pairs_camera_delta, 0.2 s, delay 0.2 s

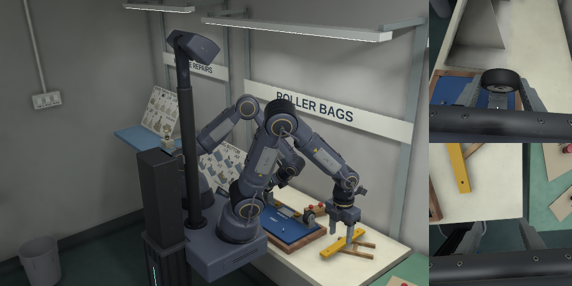R 429 313 1394, 6 92 39, 57 29 -77, 58. L 246 193 1857, -37 45 81, 82 -26 51, 58. Base. Camera 1030, -6 -92 -38

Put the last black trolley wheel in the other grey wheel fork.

R: position x=+0 y=+0 z=+0 | L: position x=+0 y=+10 z=+4 rotation rx=-0.1 ry=+0.2 rz=-0.5 grip=-10 | base forward=+0 left=+0 turn_left=+0.0
